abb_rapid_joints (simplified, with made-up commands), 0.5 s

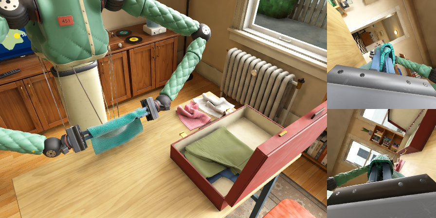R joints 43 59 -92 115 41 40 61, 533 -108 204, 32 91 25, 60 0 -80, 8. L joints 44 58 -94 115 43 39 59, 533 87 203, 32 -92 24, -60 0 80, 10. Torso joints 844. Base. Camera 1314 -294 939, -64 44 -63, 56 83 1
T_ROB_R: MoveAbsJ [42.7,59.4,-92.1,115.0,40.7,40.1,61.5], v10, fine, tool0;
T_ROB_R: g_MoveTo 8.4;
T_ROB_L: MoveAbsJ [44.2,57.6,-93.8,115.3,43.1,38.5,58.8], v10, fine, tool0;
T_ROB_L: g_MoveTo 9.8;
Set_torso [844.1];
Set_base [0.0,0.0,0.0];

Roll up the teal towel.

T_ROB_R: MoveAbsJ [46.8,60.2,-94.8,116.7,48.8,31.7,75.0], v50, fine, tool0;
T_ROB_R: g_MoveTo 7.1;
T_ROB_L: MoveAbsJ [47.1,58.4,-95.1,116.9,51.0,30.4,72.5], v50, fine, tool0;
T_ROB_L: g_MoveTo 7.9;
Set_base [-0.1,0.0,0.0];
